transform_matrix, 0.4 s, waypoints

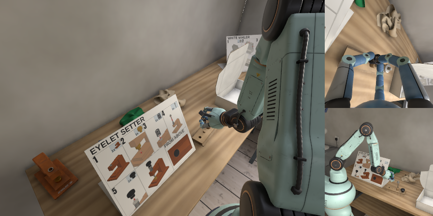R 337 -355 951, 72 -29 -63, -3 -92 39, 14, tips 0 -20 145, 6 4 141, -14 12 146. Base. Camera 78 218 1503, 53 -56 -64, -72 -69 1
matrix: 0.697 -0.030 0.717 0.337 0.259 -0.921 -0.291 -0.355 0.669 0.388 -0.634 0.951; gripper: 0.014; thumb: 0.000 -0.020 0.145; index: 0.006 0.004 0.141; middle: -0.014 0.012 0.146
base: 0.000 0.000 0.000

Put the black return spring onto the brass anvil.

matrix: 0.641 0.157 0.751 0.354 0.375 -0.918 -0.127 -0.293 0.670 0.363 -0.647 1.031; gripper: 0.001; thumb: 0.000 -0.010 0.141; middle: -0.007 -0.002 0.140
